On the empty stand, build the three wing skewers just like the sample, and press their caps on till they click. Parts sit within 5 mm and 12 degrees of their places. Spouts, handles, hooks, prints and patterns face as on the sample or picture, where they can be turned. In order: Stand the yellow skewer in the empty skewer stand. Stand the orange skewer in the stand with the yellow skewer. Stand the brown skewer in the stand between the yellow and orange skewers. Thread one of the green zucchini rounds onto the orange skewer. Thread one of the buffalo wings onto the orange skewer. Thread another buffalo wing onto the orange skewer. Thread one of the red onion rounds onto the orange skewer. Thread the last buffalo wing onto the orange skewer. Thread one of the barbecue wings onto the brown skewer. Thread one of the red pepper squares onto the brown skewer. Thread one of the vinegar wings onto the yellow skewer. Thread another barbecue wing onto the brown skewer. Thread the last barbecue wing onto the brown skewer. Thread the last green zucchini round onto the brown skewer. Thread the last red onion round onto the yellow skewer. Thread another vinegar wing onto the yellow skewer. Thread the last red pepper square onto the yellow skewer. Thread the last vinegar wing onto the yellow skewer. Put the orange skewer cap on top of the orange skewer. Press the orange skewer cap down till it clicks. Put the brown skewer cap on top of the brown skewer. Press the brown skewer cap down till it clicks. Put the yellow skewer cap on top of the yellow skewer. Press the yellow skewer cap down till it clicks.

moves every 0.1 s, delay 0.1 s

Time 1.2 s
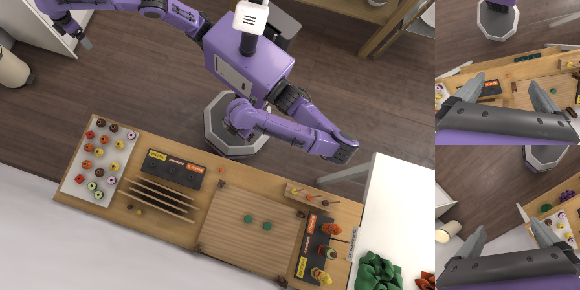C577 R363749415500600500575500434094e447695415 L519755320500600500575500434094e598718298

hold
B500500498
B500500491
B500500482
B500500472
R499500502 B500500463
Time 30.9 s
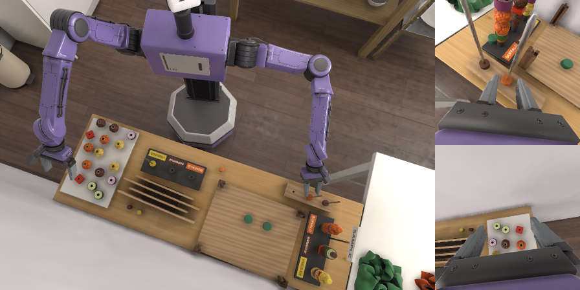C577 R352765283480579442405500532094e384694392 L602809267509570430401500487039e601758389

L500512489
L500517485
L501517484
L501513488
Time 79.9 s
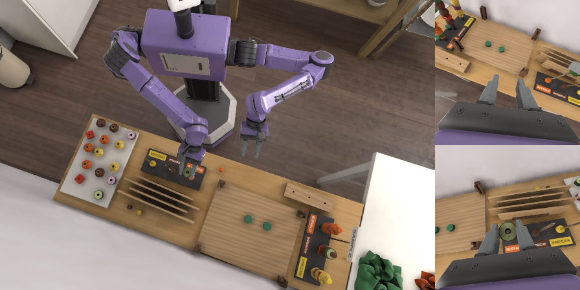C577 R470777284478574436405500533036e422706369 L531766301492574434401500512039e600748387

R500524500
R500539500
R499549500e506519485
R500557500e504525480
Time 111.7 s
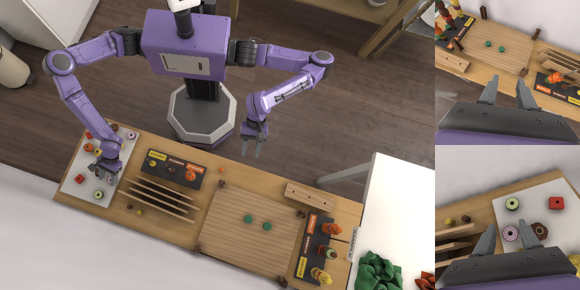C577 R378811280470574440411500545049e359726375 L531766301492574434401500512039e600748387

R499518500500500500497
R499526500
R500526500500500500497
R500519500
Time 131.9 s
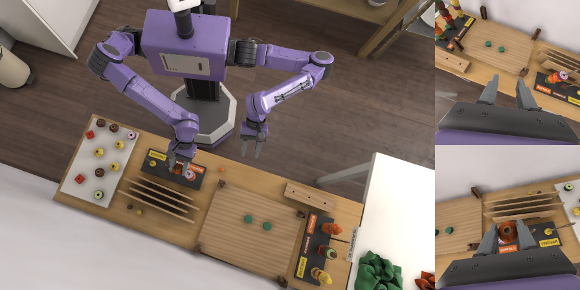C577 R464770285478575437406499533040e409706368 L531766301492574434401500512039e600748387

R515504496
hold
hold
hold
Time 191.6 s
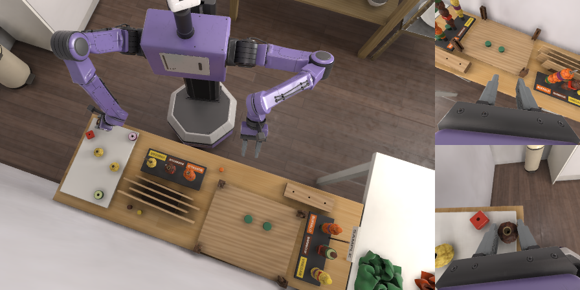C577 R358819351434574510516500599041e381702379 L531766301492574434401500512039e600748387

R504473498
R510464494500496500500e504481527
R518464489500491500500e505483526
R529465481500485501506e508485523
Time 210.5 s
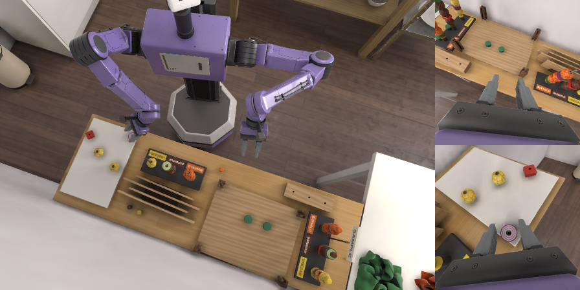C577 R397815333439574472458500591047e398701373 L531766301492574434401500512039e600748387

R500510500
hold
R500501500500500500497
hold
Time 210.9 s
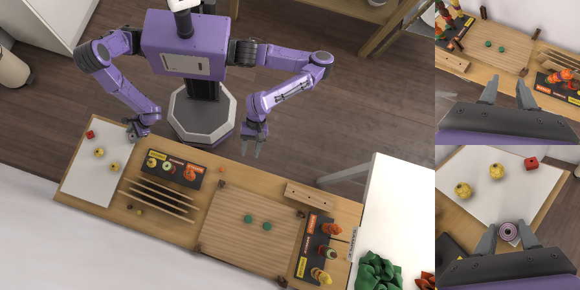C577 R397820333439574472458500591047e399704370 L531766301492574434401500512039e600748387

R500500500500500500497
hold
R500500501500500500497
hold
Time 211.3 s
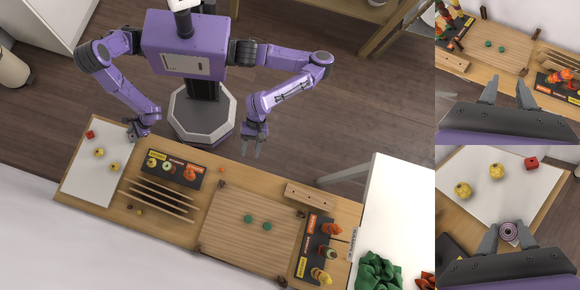C577 R397820333439574472458500591041e399704370 L531766301492574434401500512039e600748387

R500500500500500500497
hold
hold
hold
R500486499
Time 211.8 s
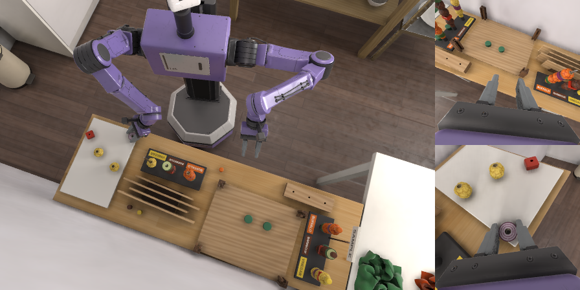C577 R397820333439574472458500591037e399704370 L531766301492574434401500512039e600748387

R501473498
R504464494500496500500
R508462491500492500500e484483527
R513461484500486500500
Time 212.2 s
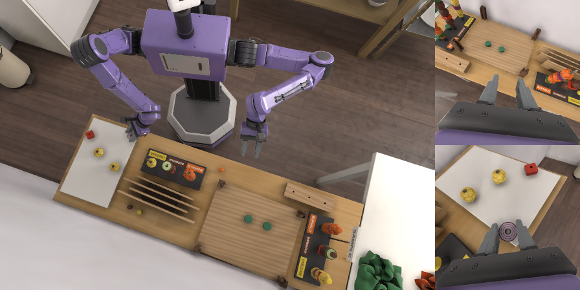C577 R398814332439574472458500591037e398700374 L531766301492574434401500512039e600748387

R517459478500481500500
R520457473500477500500
R522455471500476500500
R523454471500476500500e472497522
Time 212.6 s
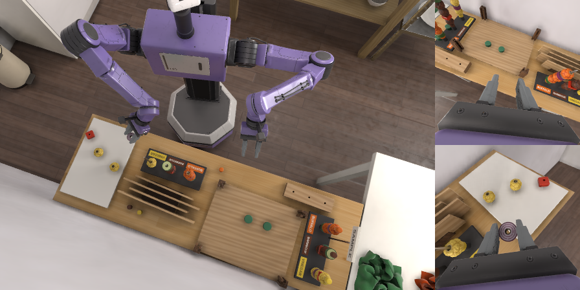C577 R403801327446575462442500582037e391696383 L531766301492574434401500512039e600748387

R524453471500476500500e470501519
R523454471499475500500
R523454471499475500500
R523457472499475500500
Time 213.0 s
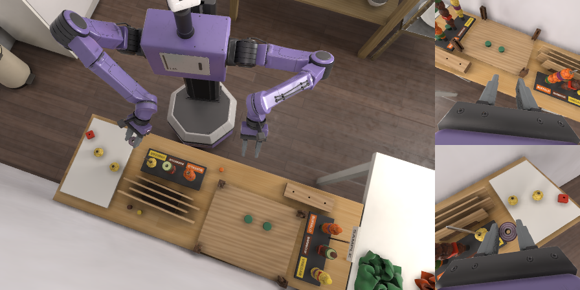C577 R410786317458575449423500563037e382696389 L531766301492574434401500512039e600748387

R523460474500476500500
R523469473500480500500
R523479472500484500500
R524492470e507507479
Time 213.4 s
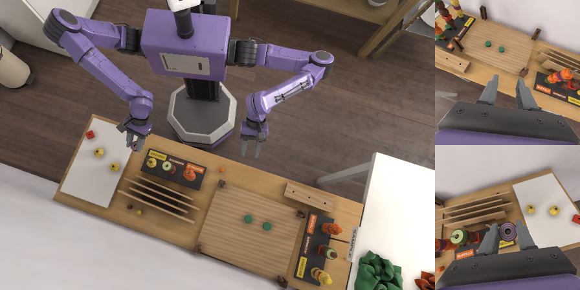C577 R418773309473575439409500541037e375698392 L531766301492574434401500512039e600748387

R523502472
R517506480499498500500
R510505489
hold
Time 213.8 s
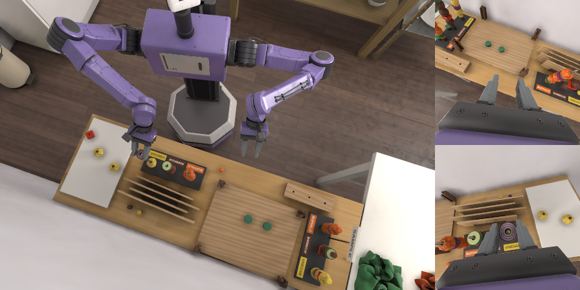C577 R425772300477575437406500533037e378700385 L531766301492574434401500512039e600748387

hold
hold
hold
hold
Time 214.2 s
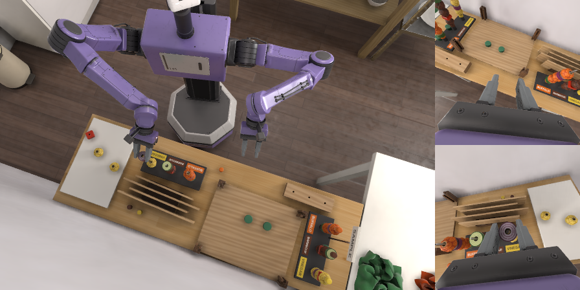C577 R426773299478574437406500533037e379700384 L531766301492574434401500512039e600748387

R500504500
R499509500
R499514500
R500516500
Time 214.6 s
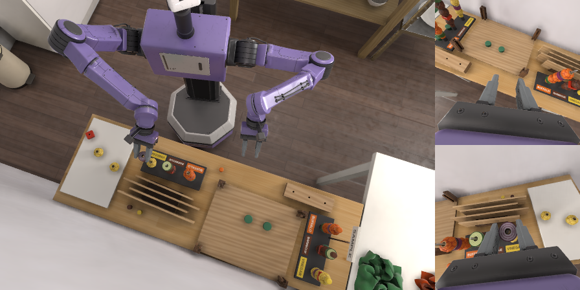C577 R426774299478574437406500533037e379700384 L531766301492574434401500512039e600748387

R501512500
R501507500
R500504501
hold
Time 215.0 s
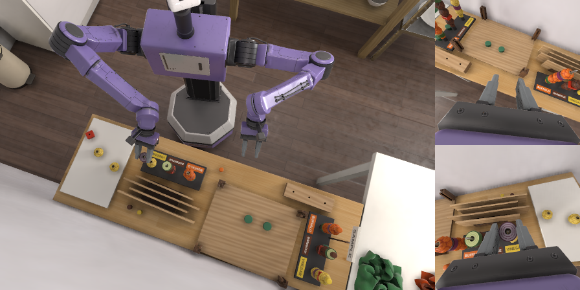C577 R426777299478574436406500533037e380700383 L531766301492574434401500512039e600748387

hold
hold
hold
R500511500
R500524500
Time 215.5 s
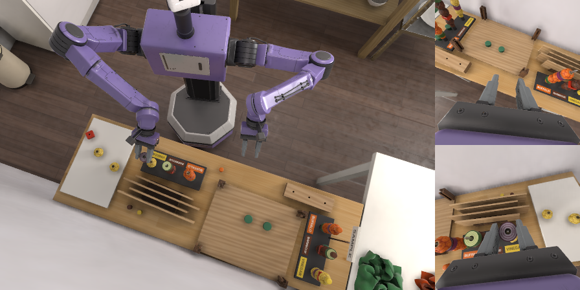C577 R426778299478574436406500533037e380701383 L531766301492574434401500512039e600748387

R499540500e505511481
R499551500e507515475
R500556500e508518472
R500555500
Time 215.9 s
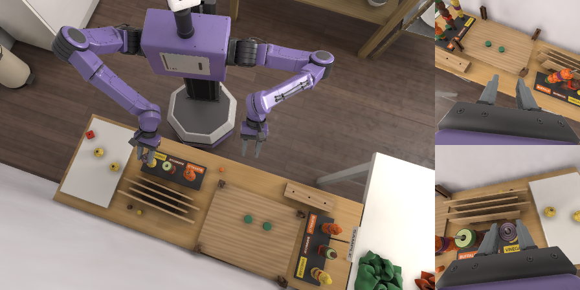C577 R426787299478574436406500533037e381703378 L531766301492574434401500512039e600748387

R500545500
R500532501501499500497
R500519501501500500508
hold
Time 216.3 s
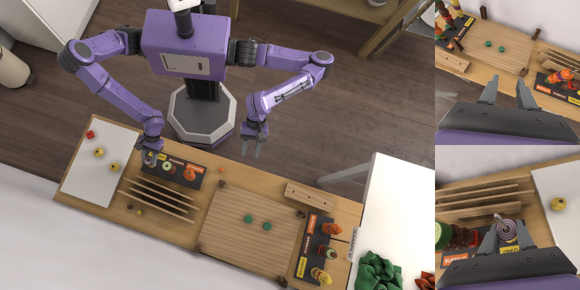C577 R426802299478574436406500533036e385708371 L531766301492574434401500512039e600748387

hold
hold
hold
hold
hold
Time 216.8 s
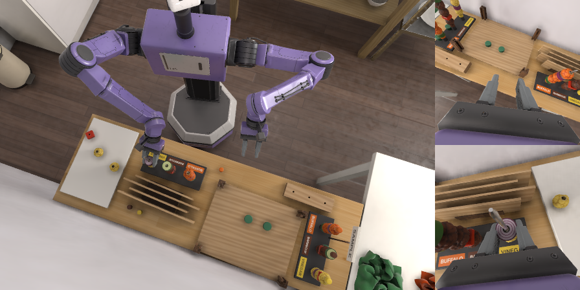C577 R426804299478574437406500533036e385708370 L531766301492574434401500512039e600748387

R500500500500500500510
R500500500500500500508
hold
hold
R500494499
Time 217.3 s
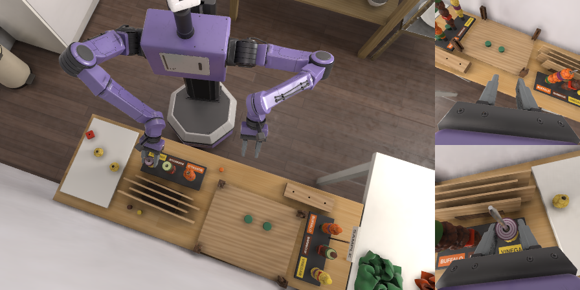C577 R426804299478574437406500533044e385708370 L531766301492574434401500512039e600748387

R500483499
R500473499
R500468499e490489516
R500473500e491492513
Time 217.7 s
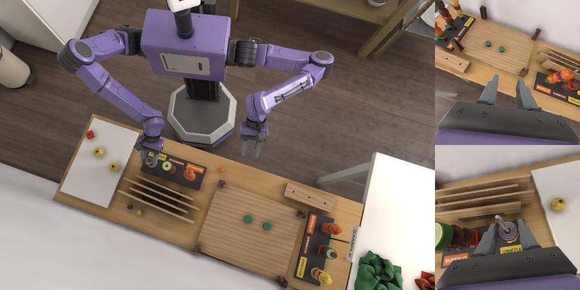C577 R426799299478574437406500533044e385707372 L531766301492574434401500512039e600748387

R500483500e493496508
Re497498504
hold
hold
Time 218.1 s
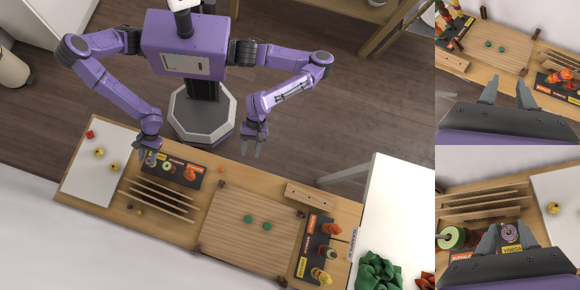C577 R426793299478574437406500533044e382705375 L531766301492574434401500512039e600748387

hold
R500500500500500500473
hold
hold
hold
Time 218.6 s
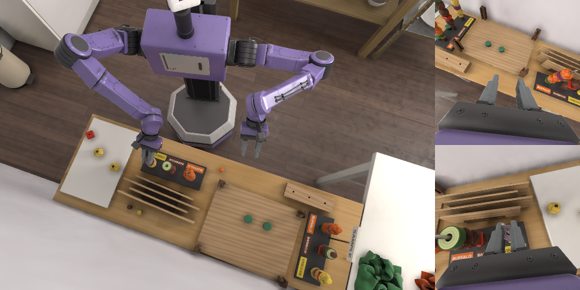C577 R426793299478574437406500533017e383705375 L531766301492574434401500512039e600748387

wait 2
R499509500
R499518500
R500523500
R500521500
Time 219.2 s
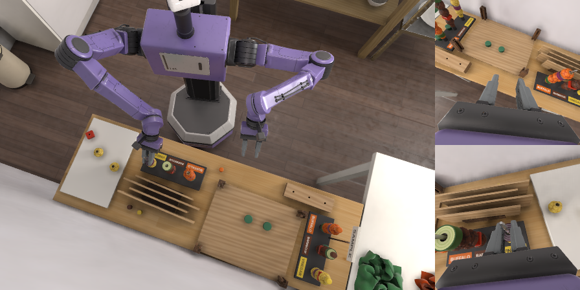C577 R426796299478574437406500533017e383706374 L531766301492574434401500512039e600748387

R500515500
R500509500
hold
hold
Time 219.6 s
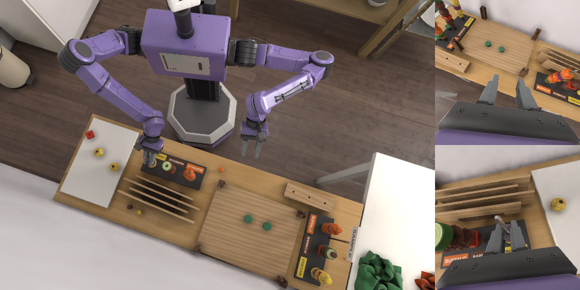C577 R426800299477574437406500533017e385707371 L531766301492574434401500512039e600748387

hold
hold
R500500500
R500497500500500499534
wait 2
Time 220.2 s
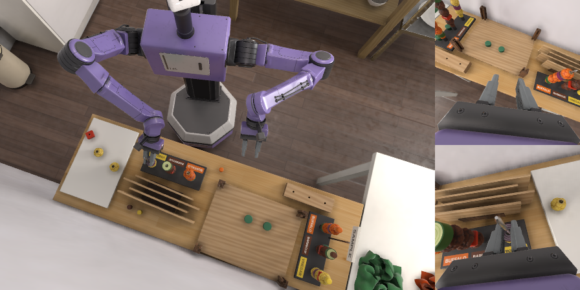C577 R426800299478574437406500533033e385707372 L531766301492574434401500512039e600748387

hold
R500498502
R502494511
R502490523
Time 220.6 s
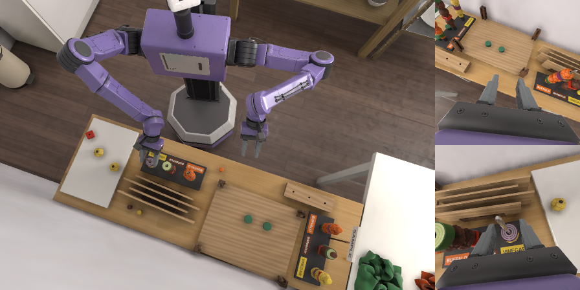C577 R426800299478574437406500533051e384707372 L531766301492574434401500512039e600748387

R493491537500499500500e486488522
R479495544e474490529
R461504539500498500500e459499531
R448511527e452509531
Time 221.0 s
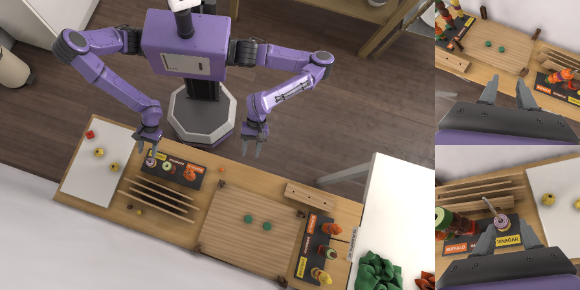C577 R423797310479574436405500532051e381703378 L532766301492574434401500512039e600748387

R441515505501499500500e451518525
R441515486501499500500e456523519
R443512470e464524512
R445511462500499501500e472523506
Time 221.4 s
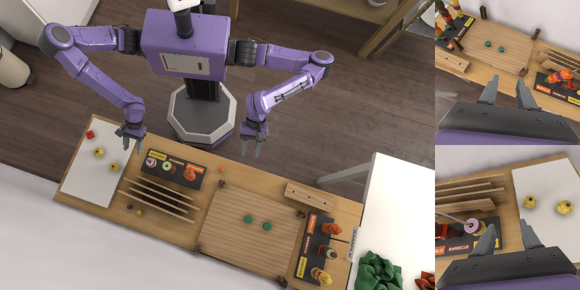C577 R405801311480574436405501530051e366707387 L531766301492574434401500512039e600748387

R446512459500499501500e477523502
R447514461
R455518470
R465521481
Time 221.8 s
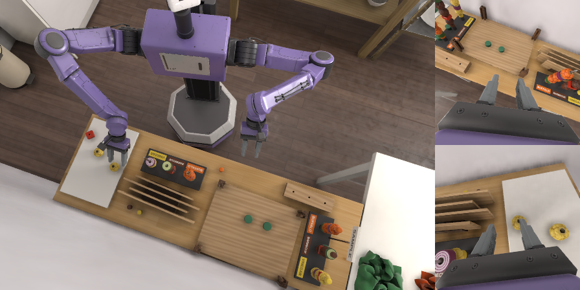C577 R388805299480575436404500529051e357715388 L531766301492574434401500512039e600748387

R479516491
hold
R497503499
hold
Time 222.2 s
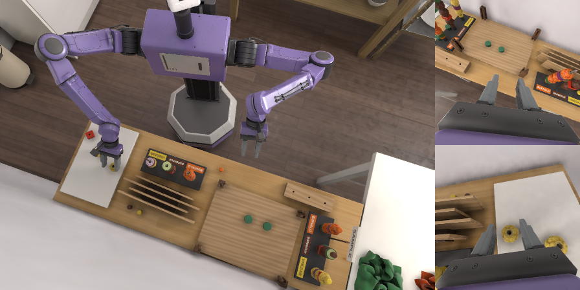C577 R381810295480575436404500529051e355719387 L531766301492574434401500512039e600748387

hold
hold
R500509500
R500518500
R500525500
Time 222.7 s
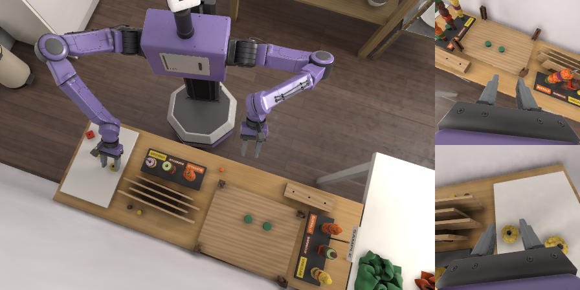C577 R381811295480574436404500530051e355719386 L531766301492574434401500512039e600748387

R500526500
R500519500
hold
hold
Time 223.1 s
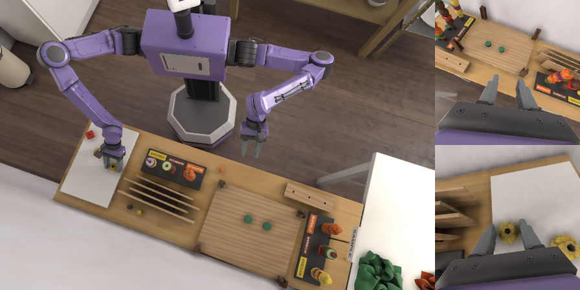C577 R381819295480574436404500530051e355723383 L531766301492574434401500512039e600748387

R500501501500500500497
R500500501500500500496
R500500500500500500497
hold
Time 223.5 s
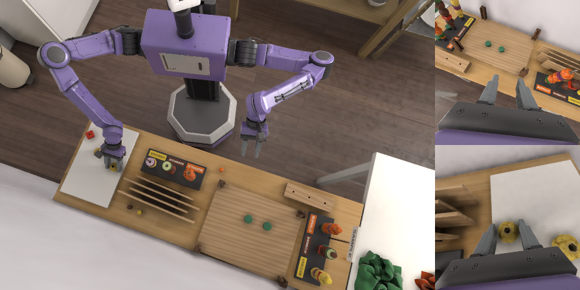C577 R381819295480574436404500530045e355724382 L531766301492574434401500512039e600748387

R500500500500500500497
hold
R500500500500500500497
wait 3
R501486500500500500495e498495507
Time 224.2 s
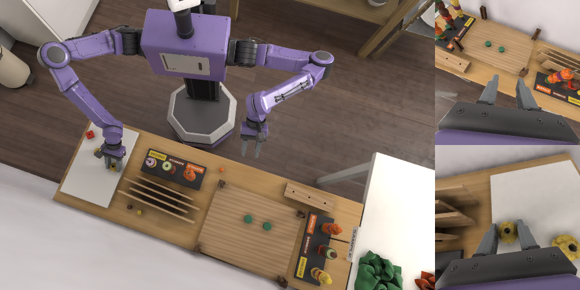C577 R381819295480574436404500530041e355724382 L531766301492574434401500512039e600748387

R504472501
R515455501500500500495
R526446503500500500505
R537442503500501500500e523464510
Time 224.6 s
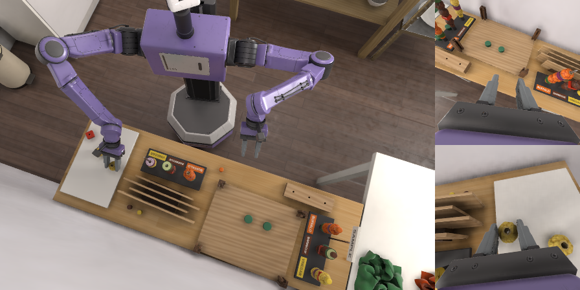C577 R383810295480574436404500529040e355721385 L531766301492574434401500512039e600748387

R543441504500501500505e526464509
R546442504e528467508
R546443504500501500500e530468508
R547443504500501500500e531471508
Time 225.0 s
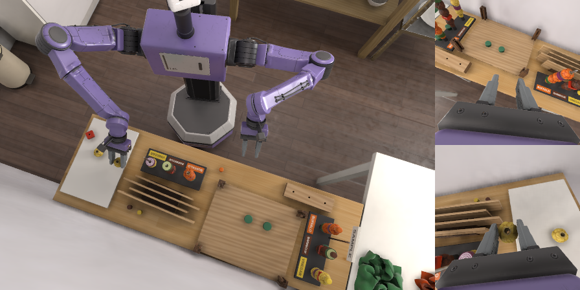C577 R396792296480574436405500531040e362709388 L531766301492574434401500512039e600748387

R548444504e531474507
R552450504500501500500e534476504
R554459504e537479499
R551478504500501500500e537484493
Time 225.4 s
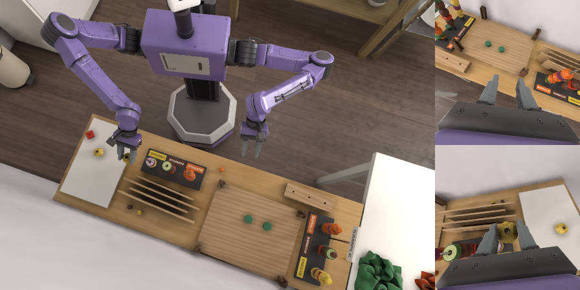C577 R412774298479574436405500532040e372700391 L531766301492574434401500512039e600748387

R544494504
R529503503
R515504501
hold
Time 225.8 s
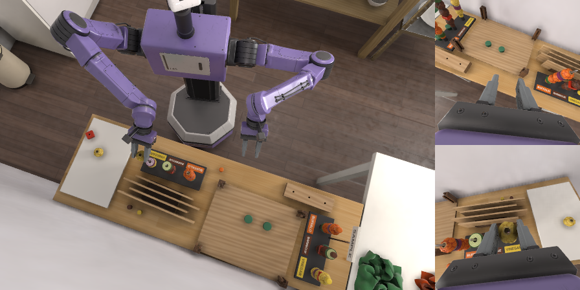C577 R425771299478574437405500533040e383695389 L531766301492574434401500512039e600748387

hold
hold
hold
hold
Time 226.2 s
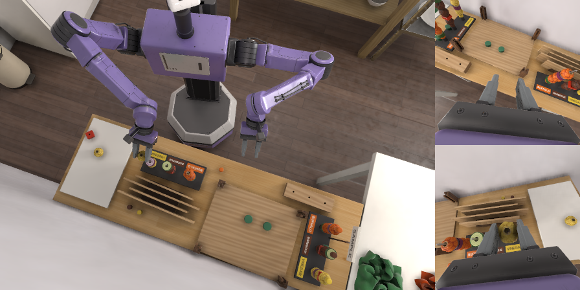C577 R426772299478574436405500532040e384695388 L531766301492574434401500512039e600748387

R500505500
R500511500
R500520500
R500527500
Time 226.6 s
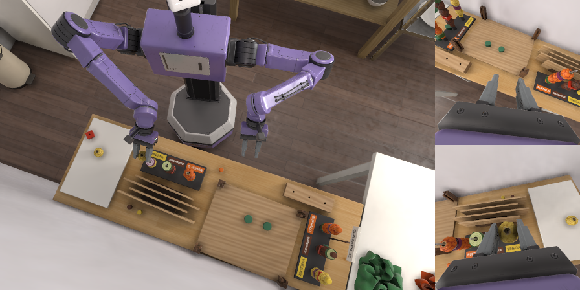C577 R426774299478574436405500532040e384695388 L531766301492574434401500512039e600748387

R500538500
R500549500e510511477
R500556500e511514472
R499556500
